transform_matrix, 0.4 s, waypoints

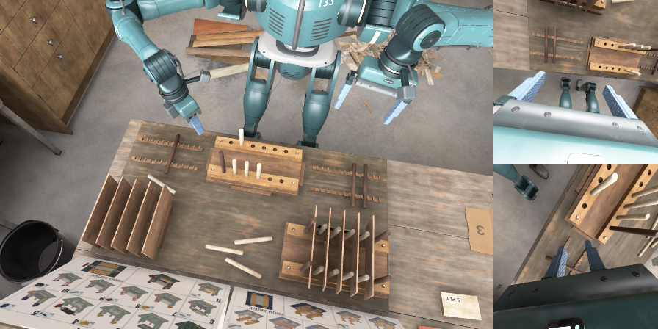R 458 -220 139, 7 29 -96, 62 74 27, 36. L 412 195 287, 17 -13 -98, -4 -99 13, 110. Base. Camera 893 35 874, -43 -11 -90, -24 97 0
right matrix: -0.785 0.616 0.068 0.458 0.607 0.742 0.286 -0.220 0.126 0.265 -0.956 0.139; gripper: 0.036
left matrix: 0.984 -0.038 0.173 0.412 -0.015 -0.991 -0.131 0.195 0.177 0.126 -0.976 0.287; gripper: 0.110
base: 0.000 0.000 0.000

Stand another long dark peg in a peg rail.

right matrix: -0.910 0.276 0.308 0.467 0.322 0.940 0.110 -0.262 -0.260 0.199 -0.945 0.122
left matrix: 0.984 -0.038 0.173 0.412 -0.015 -0.991 -0.131 0.195 0.177 0.127 -0.976 0.287
